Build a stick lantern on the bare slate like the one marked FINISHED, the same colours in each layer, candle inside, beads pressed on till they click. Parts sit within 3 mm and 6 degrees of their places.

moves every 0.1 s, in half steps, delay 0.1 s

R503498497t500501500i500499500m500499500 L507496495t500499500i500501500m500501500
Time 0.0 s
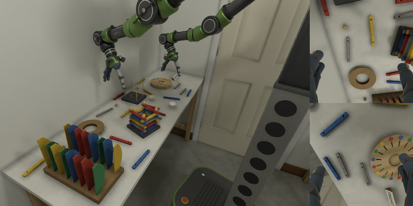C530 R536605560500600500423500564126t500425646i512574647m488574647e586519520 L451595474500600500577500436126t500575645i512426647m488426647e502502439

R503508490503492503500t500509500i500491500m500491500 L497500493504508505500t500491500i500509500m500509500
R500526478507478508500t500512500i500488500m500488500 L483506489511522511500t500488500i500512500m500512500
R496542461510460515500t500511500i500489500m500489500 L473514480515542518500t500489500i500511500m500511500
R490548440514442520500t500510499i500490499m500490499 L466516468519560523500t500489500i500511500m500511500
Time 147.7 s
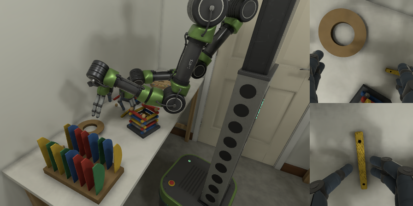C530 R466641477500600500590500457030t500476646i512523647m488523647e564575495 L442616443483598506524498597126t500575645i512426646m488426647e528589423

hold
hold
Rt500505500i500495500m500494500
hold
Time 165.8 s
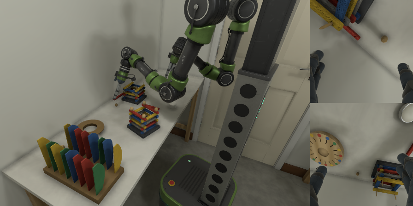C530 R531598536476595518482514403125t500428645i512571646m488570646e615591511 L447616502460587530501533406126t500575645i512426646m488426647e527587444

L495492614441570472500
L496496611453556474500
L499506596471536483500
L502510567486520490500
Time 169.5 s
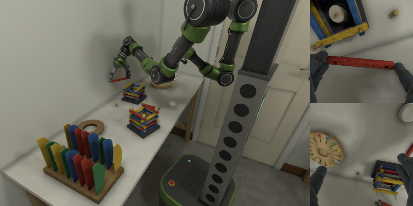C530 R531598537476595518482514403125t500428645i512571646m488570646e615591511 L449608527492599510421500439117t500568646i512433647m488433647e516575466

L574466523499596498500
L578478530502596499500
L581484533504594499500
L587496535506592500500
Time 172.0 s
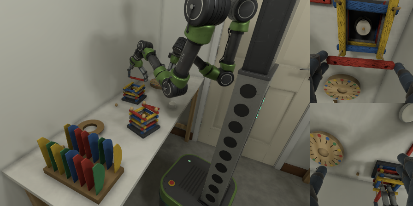C530 R531598537476595518482514403125t500428645i512571646m488570646e615591511 L477610534506599515408500539117t500568646i512433647m488433647e532586450

L501520497
L502526499
L501528497
L501526497
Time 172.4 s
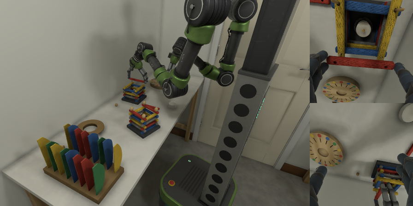C530 R531598537476595518482514403125t500428645i512571646m488570646e615591511 L477613534506599515408500539117t500568646i512433647m488433647e532587449

L501522497
hold
L502508499
hold
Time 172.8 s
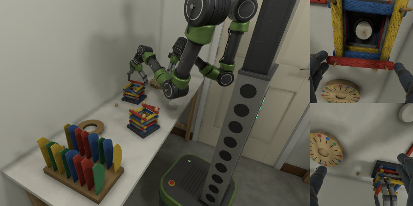C530 R531598537476595518482514403125t500428645i512571646m488570646e615591511 L477617534506599515408500539117t500568646i512433647m488433647e533587448

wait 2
Lt500497501i500502501m500502500
Lt500499500i500501500m500501500
Lt500501500i500499500m500499500
Lt500502500i500498500m500498500
Lt500504500i500497500m500496500
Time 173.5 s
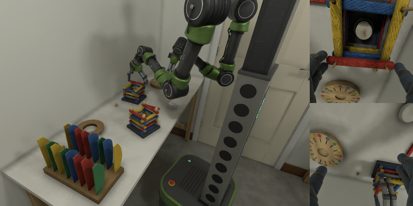C530 R531598537476595518482514403125t500428645i512571646m488570646e615591511 L477617534506599515408500539120t500569645i512432647m488432647e533587448

Lt500504500i500496500m500496500
Lt500505500i500495500m500496500
Li500497500
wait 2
L501494497
L501472497
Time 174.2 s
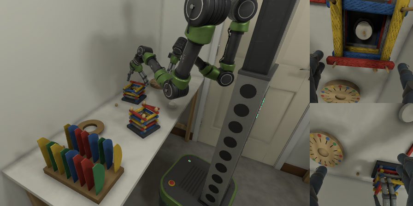C530 R531598537476595518482514403125t500428645i512571646m488570646e615591511 L477617534506599515408500539126t500575645i512426646m488426647e533587448

L502448495499496498500
L508434487499472496500
L514436474495444491500t500496500i500505500m500504500
L521452463492420490500t500488500i500513500m500512500
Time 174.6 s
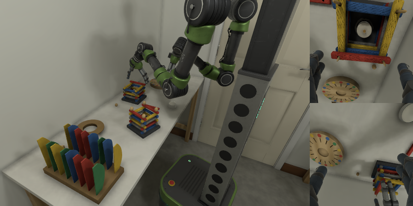C530 R531598537476595518482514403125t500428645i512571646m488570646e615591511 L477611533506599515407500536126t500575645i512426646m488426647e532586449

L523468456492406488500t500488500i500512500m500512500
L521484452492400488500t500489500i500511500m500511500
L521498452492398490500t500489500i500511500m500511500
L521508450503400497500t500489500i500512500m500511500
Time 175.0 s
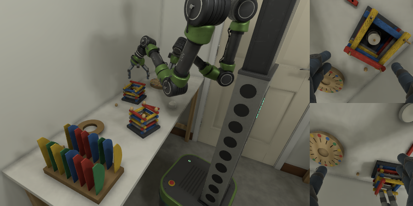C530 R531598537476595518482514403125t500428645i512571646m488570646e615591511 L480605527506599514401507490106t500562646i512440647m488439647e532586452

L523514450515404505500t500489500i500511500m500511500
L524518447532408512500t500489500i500512500m500511500
L524520447544412516500t500489500i500512500m500511500
L523522450553414511500t500489500i500512500m500511500
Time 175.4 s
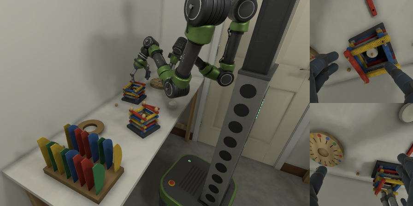C530 R531598537476595518482514403125t500428645i512571646m488570646e615591511 L483607520496598521420510441079t500549646i512454647m488453647e535587448

L520520455558416503500t500489500i500512500m500511500
L518518460561418492500t500488500i500512500m500512500
L515516465561418481500t500488500i500512500m500512500
L515514469558418473500t500489500i500505500m500511500
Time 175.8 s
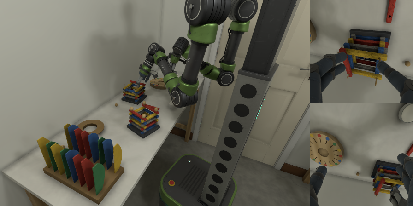C530 R531598536476595518482514403125t500428645i512571646m488570646e615591511 L486610513477587544453529417051t500535646i512468647m488466647e543591433

L515512471556418466500t500494500i500506500m500506500
L514510474551418459500t500497499i500503499m500502499
L513508476547420454500t500496499i500505499m500503499
L514506478544420449500t500499500i500501500m500502500
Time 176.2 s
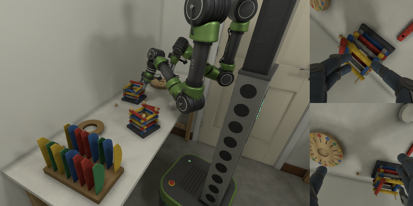C530 R531598537476595518482514403125t500428645i512571646m488570646e615591511 L488612509468576557499560420033t500525646i512476647m488475647e548591423

L514506480538420446500
L512506481535420441500
L512504481530420439500
L515504482524422436500
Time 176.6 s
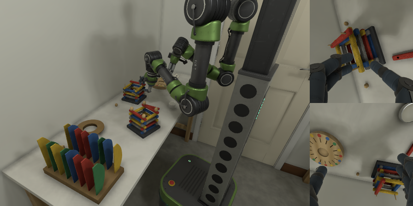C530 R531598537476595518482514403125t500428645i512571646m488570646e615591511 L490614505463573558554568450030t500524646i512477647m488477647e552591419

L517502481519422434500
L517500481514424431500
L519500481507424430500
L522498479500424428500
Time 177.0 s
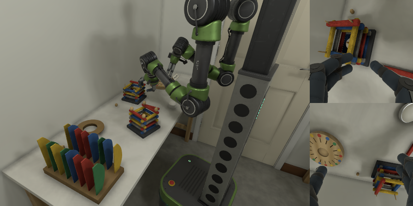C530 R531598537476595518482514403125t500428645i512571646m488570646e615591511 L492614502467580551589545487030t500524646i512477647m488477647e552591419

L526498478492424429500
L531498479481424433500
L535504479469426437500
L531518485455430444500
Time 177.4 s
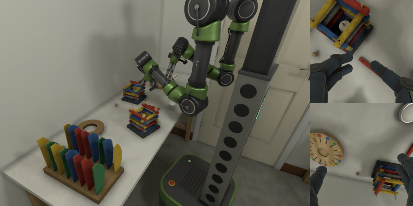C530 R531598537476595518482514403125t500428645i512571646m488570646e615591511 L496614499480590538597513521030t500524646i512477647m488477647e551591421

L523534492445430451500
L514548497453424463500
L508554499466414476500
L506558498483410487500
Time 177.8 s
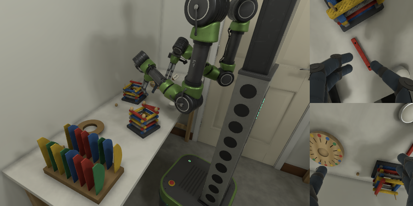C530 R531598537476595518482514403125t500428645i512571646m488570646e615591511 L500619497497600509582497557030t500524646i512477647m488477647e546591425

L505560496492414494500
L503564497497434499500
L501564497499460503500
L502548499501480502500
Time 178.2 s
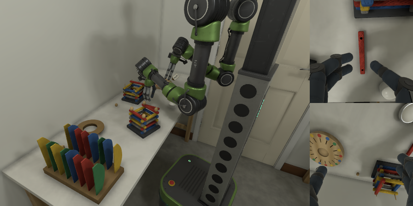C530 R531598536476595518482514403125t500428645i512571646m488570646e615591511 L501629497502600500548499588030t500524646i512477647m488477647e550591421

L502526499501492502500
hold
hold
hold
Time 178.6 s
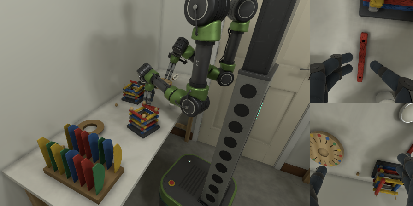C530 R531598537476595518482514403125t500428645i512571646m488570646e615591511 L501635497501600500540500591030t500524646i512477647m488477647e552591419

hold
L506508500
L512518498501498502500
L514528497
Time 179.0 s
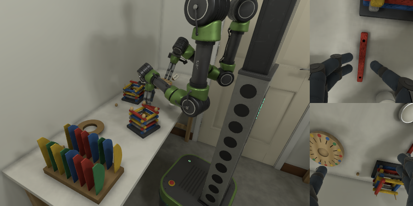C530 R531598537476595518482514403125t500428645i512571646m488570646e615591511 L501635497501600500540500591030t500524646i512477647m488477647e552591419

L512532498
L508532497
L504528499t500495500i500504500m500505500
L502520499t500494500i500505500
